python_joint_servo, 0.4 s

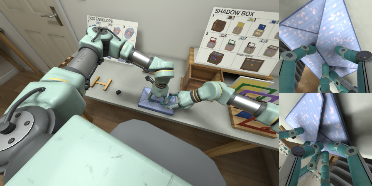R joints 74 26 -97 95 -88 54 -5, 442 48 44, -19 65 -74, -73 -59 -33, 11, tips 0 -14 146, 12 7 147, -12 6 147. L joints 88 29 -107 112 -130 89 70, 451 113 43, 8 2 -100, 98 19 8, 47, tips 0 31 147, 27 -16 147, -27 -16 147. Torso joints 358. Base. Head 29 53. Camera 91 36 584, 52 29 -81, 48 -88 0
right.servo_j([1.298, 0.458, -1.687, 1.660, -1.530, 0.935, -0.080])
right.gripper.move(0.011)
right.move_thumb(0.000, -0.014, 0.146)
right.move_index(0.012, 0.007, 0.147)
right.move_middle(-0.012, 0.006, 0.147)
left.servo_j([1.536, 0.512, -1.870, 1.955, -2.260, 1.547, 1.229])
left.gripper.move(0.047)
left.move_thumb(0.000, 0.031, 0.147)
left.move_index(0.027, -0.016, 0.147)
left.move_middle(-0.027, -0.016, 0.147)
torso.move(0.358)
base.move(0.000, 0.000, 0.000)
head.move(0.501, 0.932)

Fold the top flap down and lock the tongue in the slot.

right.servo_j([1.297, 0.458, -1.687, 1.660, -1.529, 0.935, -0.081])
right.gripper.move(0.012)
right.move_index(0.014, 0.008, 0.147)
right.move_middle(-0.012, 0.007, 0.147)
left.servo_j([1.523, 0.516, -1.846, 1.890, -2.147, 1.547, 1.131])
